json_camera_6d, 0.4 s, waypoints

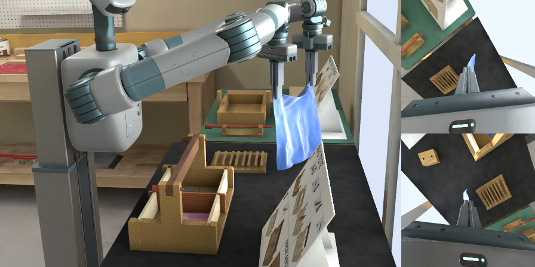R 244 -124 1803, 4 95 32, -65 -22 73, 2. L 385 -181 1959, 4 95 32, 82 15 -56, 2. Base. Camera 1559, -3 -95 -31
{"right": {"position": [0.244, -0.124, 1.803], "rotation": [-0.763, 0.237, -0.602, -0.645, -0.216, 0.733], "gripper": 0.002}, "left": {"position": [0.385, -0.181, 1.959], "rotation": [0.577, -0.278, 0.768, 0.816, 0.155, -0.557], "gripper": 0.002}, "base": [0.000, 0.000, 0.000]}

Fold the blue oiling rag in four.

{"right": {"position": [0.187, -0.098, 1.728], "rotation": [-0.638, 0.260, -0.725, -0.770, -0.175, 0.614], "gripper": 0.000}, "left": {"position": [0.328, -0.159, 1.896], "rotation": [0.617, -0.262, 0.742, 0.786, 0.166, -0.595], "gripper": 0.000}, "base": [0.000, 0.000, 0.000]}
